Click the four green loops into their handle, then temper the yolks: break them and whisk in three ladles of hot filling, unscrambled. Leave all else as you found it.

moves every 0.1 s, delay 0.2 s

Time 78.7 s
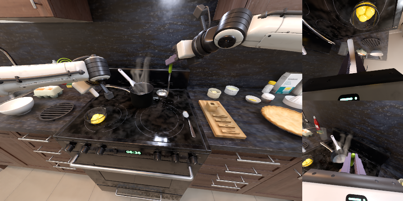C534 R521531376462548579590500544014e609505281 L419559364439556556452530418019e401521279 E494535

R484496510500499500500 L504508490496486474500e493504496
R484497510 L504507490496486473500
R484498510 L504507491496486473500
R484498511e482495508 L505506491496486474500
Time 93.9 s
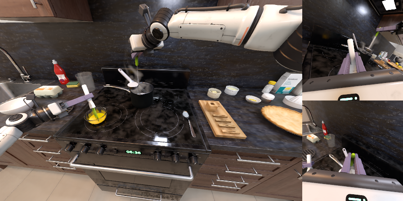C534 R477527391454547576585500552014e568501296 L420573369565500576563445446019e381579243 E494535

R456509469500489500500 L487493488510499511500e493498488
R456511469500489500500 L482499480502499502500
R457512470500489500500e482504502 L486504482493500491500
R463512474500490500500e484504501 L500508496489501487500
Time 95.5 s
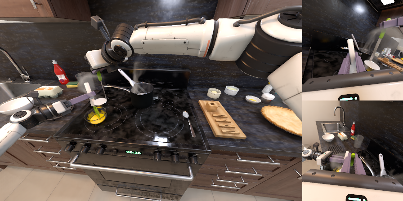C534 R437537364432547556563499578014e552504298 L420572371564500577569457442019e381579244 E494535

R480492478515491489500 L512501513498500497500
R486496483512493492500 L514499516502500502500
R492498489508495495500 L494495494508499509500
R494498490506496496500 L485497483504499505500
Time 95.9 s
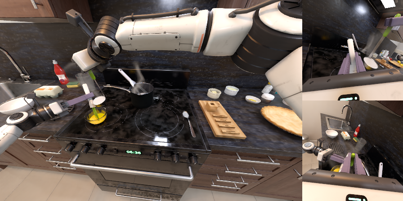C534 R429533356432546557550473582014e546500294 L422572372565500576566451443019e382579246 E494535

R494499490506497496500e496493494 L497506494491501490500
R496500493505497497500 L509506508492501490500
R496501494505497497500 L511496514506500507500
R496500492505497497500 L501492503509499511500
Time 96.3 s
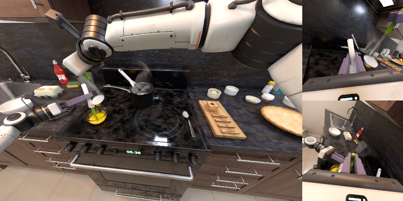C534 R427533352432545557544463582014e545498293 L419573369565501576566450444019e380579243 E494535

R496500491505497497500 L486499484499499499500e490496484
R496500492505497497500 L489505487493500492500e492497487
R496500492505497497500 L512503513e507501514
R497500493505498497500 L516498518502501502500e509501518
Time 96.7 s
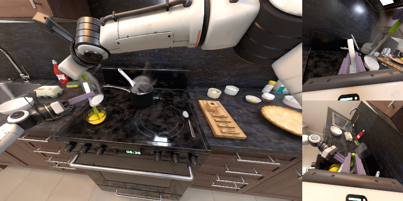C534 R425533348431544557538454580014e544496291 L417572368564501577568453444019e379578241 E494535

R497501493506498498500 L495494495508500509500e497499495
R496501490506497498500 L485497483504499505500
R496501489505497497500 L497506494492500490500
R498502492505497497500 L509506508
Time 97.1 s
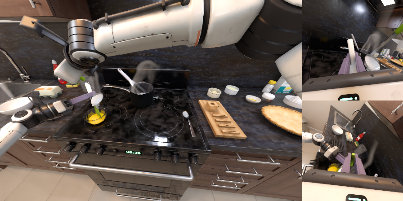C534 R423533345430542558533446578014e543495290 L418571369564501577570459442019e379578242 E494535

R498502494506497498500 L511496514506500507500
R497501492506497498500 L501492503509500511500
R497501491505497497500 L486499484499500499500
R498502491505497497500 L490505487493500492500
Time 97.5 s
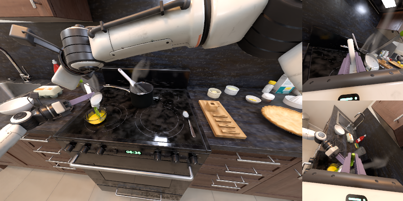C534 R422534341429539559527439574014e542494289 L421571372565500576569458441019e381579245 E494535

R498503491506497498500 L512503513
R499503493506498498500e499497498 L516498518502500502500
R500503493505497498500e499497497 L495495496508499509500
R498502491506497498500 L484497483504499505500e489496484
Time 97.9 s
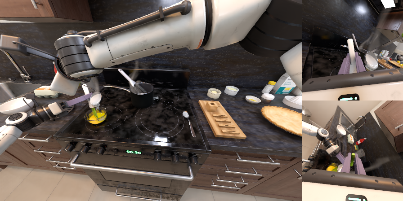C534 R421535337428537559522432570014e542493288 L422572372565500576566451443019e382579246 E494535

R498502490506497498500 L497506493491500490500e495497495
R499503493505498498500 L509506508492501490500e504500508
R500504494505497498500 L511496514506500507500
R499504492506497498500 L501492503509500511500
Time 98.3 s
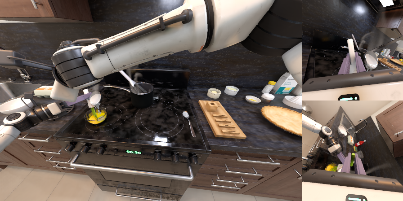C534 R420537334427534559517425564014e542493288 L419573369564501577566448445019e381579244 E494535

R500504491506497498500 L486500484499500499500
R499504491506497498500 L490505487493500492500
R500504492506497498500 L512503513496500495500
R501505493506498499500 L517501519497500496500
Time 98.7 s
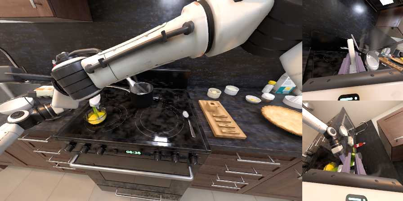C534 R420538330425531558511420558014e542494289 L417572368564501577568453444019e379578241 E494535

R501505494506497499500 L500504498495500494500
R500504491506497498500 L484502481498500498500
R500504491506497498500 L483494481507500508500
R502507491508497498500 L495491496511500513500
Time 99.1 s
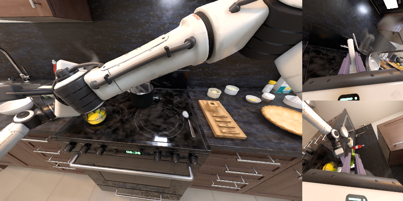C534 R420541327423528558507414551014e542495290 L420574370564501577564445447019e380579242 E494535

R503510489510495498500e500505504 L510493514510500512500e505499514
R503513485513493498500e500508505 L517498521503500503500e509500520
R505515484515493498500 L515504517493500492500e508501516
R506517483515493498500 L505508504489500487500e502500503
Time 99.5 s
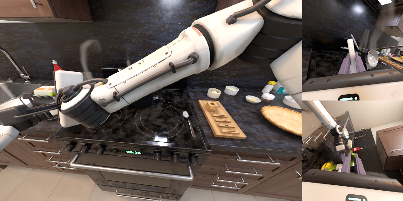C534 R421544323421523556503409542014e542497291 L419571369564501576571462440019e380578243 E494535

R507518484516493498500 L491508487490500489500
R507519486516492499500 L483502479497500497500
R508519487515492499500 L484494482507500507500
R509519489515493500500 L496493496509500510500
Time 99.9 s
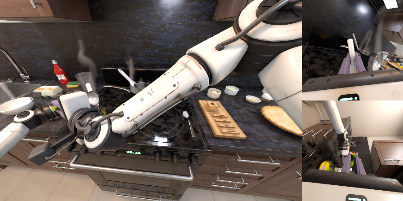C534 R423551316415513552497402519014e542502295 L420573371564501577564446446019e381578244 E494535

R509518491515494500500e499516507 L512496514
R506514494511495500500e499510504 L516500519500500500500
R503506497 L508500511
L501500502
